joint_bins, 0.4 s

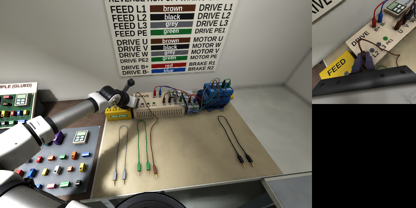R joints -73 96 97 115 101 37 162, 805 49 110, 62 -36 -70, -51 -86 -1, 11. Torso joints 662. Base. Head -6 43. Camera 252 -8 607, 72 -7 -69, -10 -100 0

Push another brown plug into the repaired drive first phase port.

130 126 132 126 132 127 127 1 128 128 128 128 128 128
